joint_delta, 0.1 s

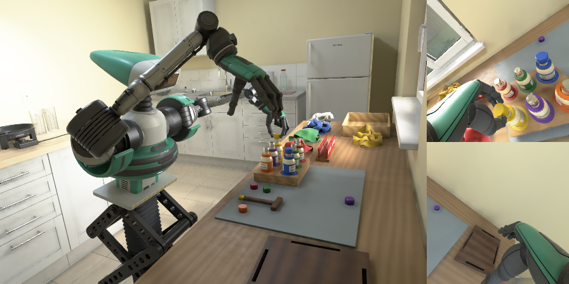R joints 123 38 -69 90 -101 102 -131, 534 -141 380, -1 0 -100, 100 0 -1, 96, tips 15 -12 123, 21 106 124, 4 106 125, -13 107 122, -28 104 102. L joints 110 109 -85 125 80 -71 27, 410 448 160, 0 -1 -100, -98 -17 0, 23, tips 15 -27 124, 24 -65 125, 6 -65 125, -10 -42 56, -22 -42 51. Torso joints 205. Base. Camera 789 -793 509, -48 84 -27, 88 47 -8

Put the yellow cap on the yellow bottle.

L491505489504490518503486t502487496i499506498m500505498r500500500l501501500 B500500500
